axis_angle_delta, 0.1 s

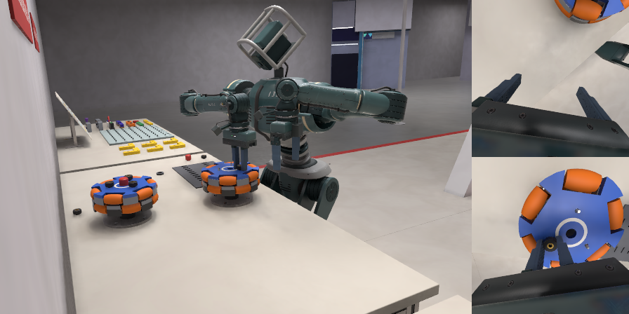R 373 144 121, 0 0 -100, 9 -100 0, 24. L 361 339 173, 0 0 -100, -96 -27 0, 110. Base. Camera 1181 1083 480, -62 -74 -26, -76 65 -4

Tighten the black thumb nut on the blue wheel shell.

right position: -0.1 0.1 0.0; rotation: 0.00 0.00 -1.00 26.5; gripper: 0.0
left position: 0.0 0.0 0.0
base: 0.0 0.0 0.0
